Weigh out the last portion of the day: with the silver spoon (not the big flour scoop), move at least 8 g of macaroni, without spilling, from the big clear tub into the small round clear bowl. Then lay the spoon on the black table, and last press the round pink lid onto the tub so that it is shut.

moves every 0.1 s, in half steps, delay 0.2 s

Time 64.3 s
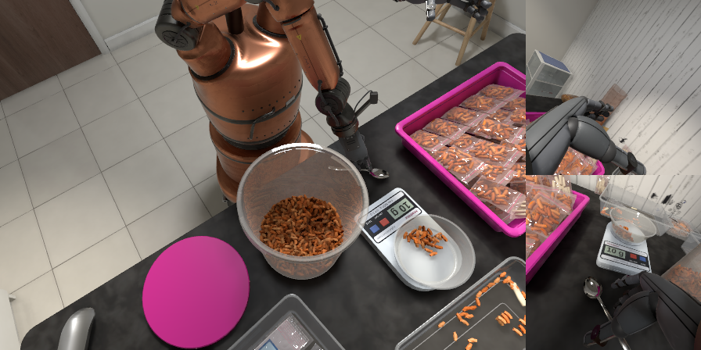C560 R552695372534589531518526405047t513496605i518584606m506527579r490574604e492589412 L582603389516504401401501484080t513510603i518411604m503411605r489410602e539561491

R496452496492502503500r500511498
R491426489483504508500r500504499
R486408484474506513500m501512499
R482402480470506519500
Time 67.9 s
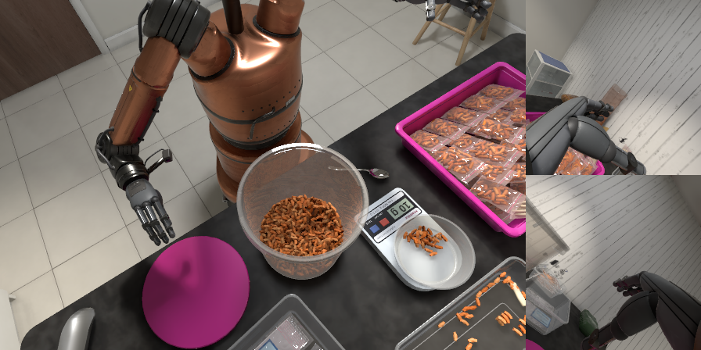C560 R435661313543561433533421448081t513489603i518589604m504589606r489590602e450598376 L582603389516504401401501484080t513510603i518411604m503411605r489410602e539561491

R442584552487494491500e387572468
R447586549487496491500e375570483
R456586540489500491500e374568497
R467584531491506493500e395570505
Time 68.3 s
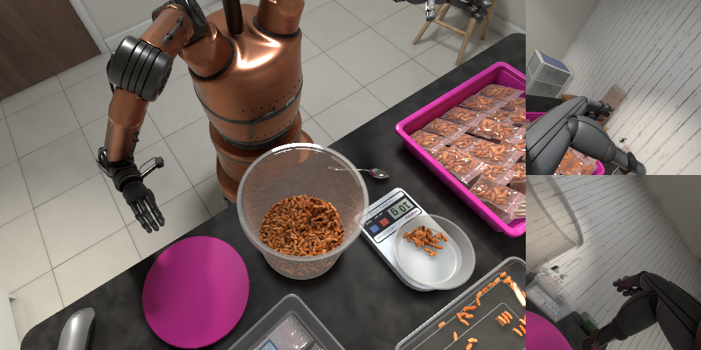C560 R424677323549551430529414458081t513489603i518589604m504589606r489590602e425613369 L582603389516504401401501484080t513510603i518411604m503411605r489410602e539561491

R480588522492510495500e419578508
R491590513496516498500e434578511
R497588508498520498500e446574514
R502584504498520498500e452576519 Le500502502
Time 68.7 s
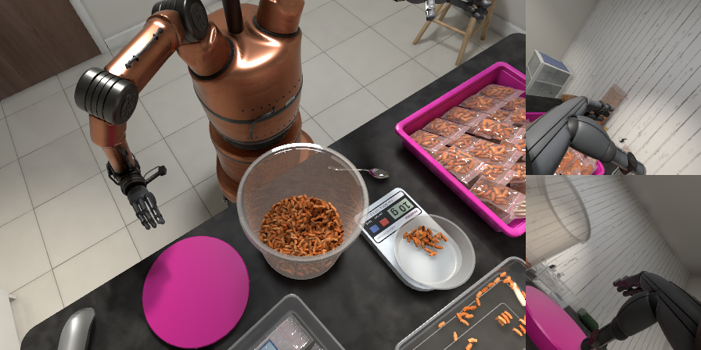C560 R418696328547543423523410463081t513489603i518589604m504589606r489590602e406629370 L582603389516504401401501484080t513510603i518411604m503411605r489410602e539561491

R502570502498516500500e458566522
R502548502500512500500e468544519
R502526502e481524512
R500510500500502500500
